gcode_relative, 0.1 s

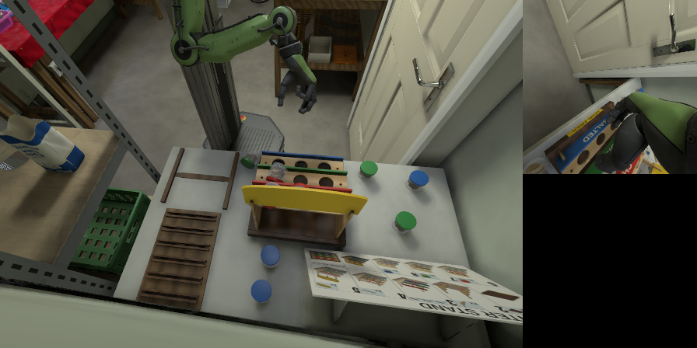R 389 -367 191, -13 -69 -71, 87 26 -41, 56, tips 15 11 124, 23 82 126, 6 83 126, -10 40 66. Base. Camera 512 -930 741, -21 48 -85, 95 32 -6

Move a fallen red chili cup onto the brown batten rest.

G91 G1 X9.9 Y-20.8 Z1.4 A-1.3 B-1.6 C-1.6 S55.7
